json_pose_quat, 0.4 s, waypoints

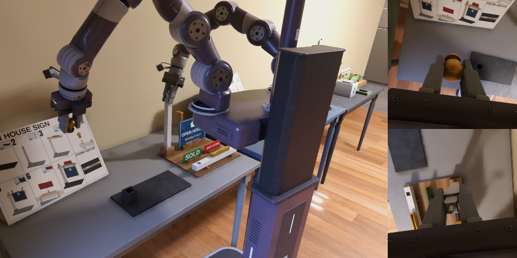R 490 67 292, -5 33 -94, 99 16 0, 24. L 225 578 375, 40 2 -91, 21 -98 7, 31. Base. Camera -633 802 746, 71 -57 -40, -60 -80 6
{"right": {"position": [0.490, 0.067, 0.292], "rotation": [0.129, -0.638, -0.751, -0.110], "gripper": 0.024}, "left": {"position": [0.225, 0.578, 0.375], "rotation": [0.012, 0.972, 0.111, 0.206], "gripper": 0.031}, "base": [0.000, 0.000, 0.000]}

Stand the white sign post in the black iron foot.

{"right": {"position": [0.490, 0.067, 0.332], "rotation": [0.130, -0.639, -0.750, -0.110], "gripper": 0.000}, "left": {"position": [0.226, 0.578, 0.374], "rotation": [0.011, 0.972, 0.109, 0.206], "gripper": 0.000}}
